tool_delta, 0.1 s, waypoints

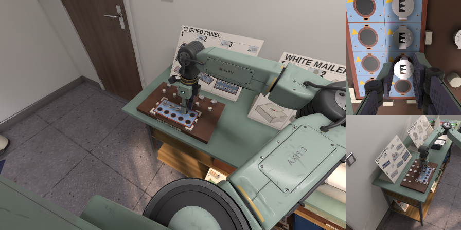R 60 452 425, 0 100 0, 50 0 86, 25. Base. Camera 517, 0 77 64, 100 0 0

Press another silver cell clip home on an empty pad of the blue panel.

R501500504501500500492 B501500500
